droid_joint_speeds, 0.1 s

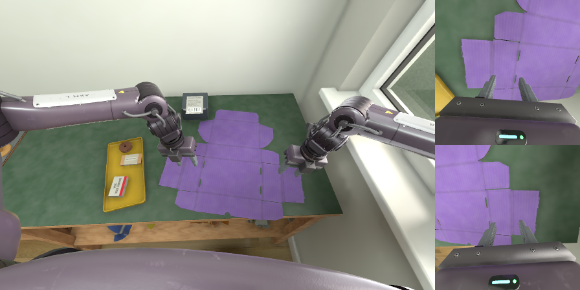R joints 84 55 -103 103 -66 1 136, 455 -211 87, -1 19 -98, 1 -98 -19, 50. L joints 86 46 -104 103 -65 -1 145, 456 148 88, 0 -19 -98, -2 -98 19, 50. Torso joints 791. Base. Head 6 54. Camera 129 7 672, 58 6 -81, 10 -100 0

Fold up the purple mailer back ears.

[0.15, -0.12, 0.08, 0.03, -0.28, -0.05, 0.31, 0.71, 0.21, 0.12, 0.01, -0.16, -0.29, 0.16, -0.36, 0.71, -0.002, 0.000, 0.000, 0.00, 0.00, 0.00]
